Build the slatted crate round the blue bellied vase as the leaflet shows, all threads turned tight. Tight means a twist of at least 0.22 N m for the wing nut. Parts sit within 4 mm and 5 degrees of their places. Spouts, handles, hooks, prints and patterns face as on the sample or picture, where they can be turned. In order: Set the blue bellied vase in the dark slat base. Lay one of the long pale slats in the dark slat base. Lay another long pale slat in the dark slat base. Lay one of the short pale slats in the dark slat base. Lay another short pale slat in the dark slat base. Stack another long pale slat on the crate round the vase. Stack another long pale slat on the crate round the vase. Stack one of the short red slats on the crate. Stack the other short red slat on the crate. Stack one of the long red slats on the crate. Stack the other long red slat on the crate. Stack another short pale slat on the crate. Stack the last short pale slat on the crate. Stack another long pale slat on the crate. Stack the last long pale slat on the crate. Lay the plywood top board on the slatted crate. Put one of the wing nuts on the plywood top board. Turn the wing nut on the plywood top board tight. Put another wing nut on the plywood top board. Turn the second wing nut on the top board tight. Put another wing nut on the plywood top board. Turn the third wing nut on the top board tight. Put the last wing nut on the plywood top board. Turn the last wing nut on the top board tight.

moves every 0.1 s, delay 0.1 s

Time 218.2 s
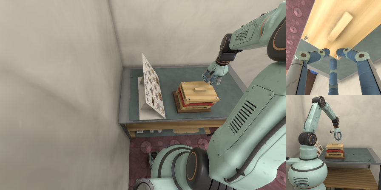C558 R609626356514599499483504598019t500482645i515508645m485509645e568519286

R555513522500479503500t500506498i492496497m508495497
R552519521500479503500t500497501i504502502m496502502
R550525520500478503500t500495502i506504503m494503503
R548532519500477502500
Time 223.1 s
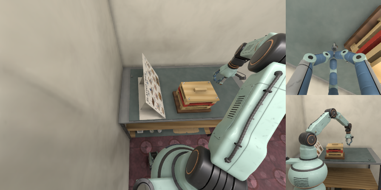C558 R637645372504600504402505479007t500494645i507507642m483510646e592545306

R459464494501465499500
R459470494501469499500
R462478495501475500500
R471493497501483501500
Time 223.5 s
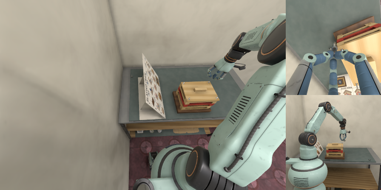C558 R619630370503600509425508434007t500494645i507507642m483510646e580530297

R482506498500490501500
R493508500500495500500
R498504500
R500500500500500501500
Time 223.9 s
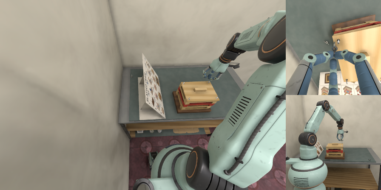C558 R612631369502599510435509424007t500494645i507507642m483510646e576527295

hold
hold
R501504496500501499500
R502507493499501498500
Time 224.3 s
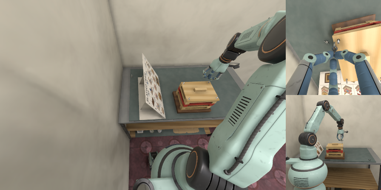C558 R612631369501600510435508425007t500494645i507507642m483510646e576527295

R502506495499501498500
R501506498
R501505500
R501505500
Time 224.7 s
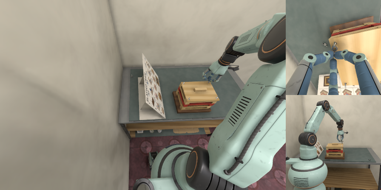C558 R613634367503600509434509425007t500494645i507507642m483510646e576527295

R501504500
R501504500
hold
hold
